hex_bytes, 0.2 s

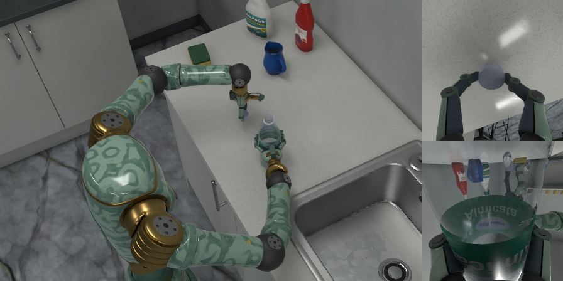R 33 1232 1013, -11 0 99, -99 0 -11, 57, tips 0 -40 97, 0 28 97. L -35 1279 1143, 0 100 0, -23 1 -97, 24, tips 0 17 96, 0 -18 96. Camera 1330, -8 77 63, 99 11 0

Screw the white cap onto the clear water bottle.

8008008008008008005D68008008008007DD80087188B5EC7FC8036BAE33800800800800800800
